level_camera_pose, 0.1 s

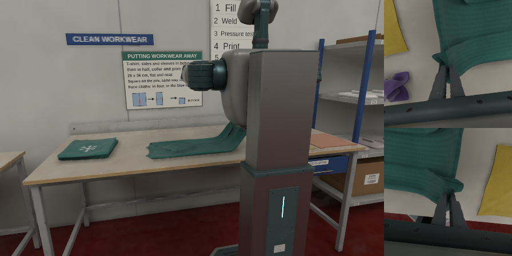R 314 359 1363, 3 100 1, 98 -3 20, 8. L 271 360 1572, 3 100 1, -98 3 -20, 9. Base. Camera 1285, 0 24 97, 100 2 0
R578590591503600501598497520008 L568590643503600501402503480009 B500500500

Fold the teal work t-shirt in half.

R573581590507600501598492520006 L562581642507600501402507480007
